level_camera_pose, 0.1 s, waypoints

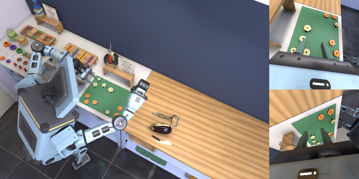R 52 1431 737, -37 93 4, -53 -18 -83, 44. L -260 1487 903, 68 64 -36, -46 0 -89, 50. Base. Camera 1612, 5 87 49, 100 -5 0
R513858434463593504447482417044 L435872476568564464454500411050 B500500500

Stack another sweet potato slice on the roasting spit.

L434878452557564449434499425050
